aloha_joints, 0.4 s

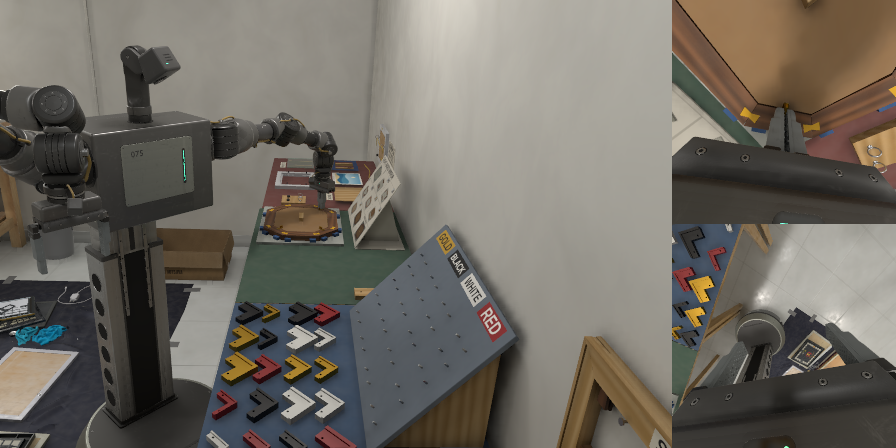R joints 146 46 -132 113 -78 34 147, 449 -374 1172, 0 0 -100, 0 -100 0, 110. L joints 94 110 -132 40 -62 27 117, -43 861 853, 0 0 -100, -100 1 0, 3. Torso joints 759. Base. Camera 1447 -756 1643, -61 70 -37, 74 67 5
[1.638, 1.925, -2.301, 0.706, -1.076, 0.469, 2.043, 0.02, 2.546, 0.801, -2.305, 1.972, -1.369, 0.591, 2.557, 1.00, 0.759, 0.000, 0.000, 0.000]

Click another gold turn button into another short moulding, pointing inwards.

[1.687, 1.908, -2.388, 0.675, -1.048, 0.502, 2.052, 0.00, 2.546, 0.797, -2.302, 1.973, -1.369, 0.594, 2.563, 1.00, 0.758, 0.000, 0.000, 0.000]
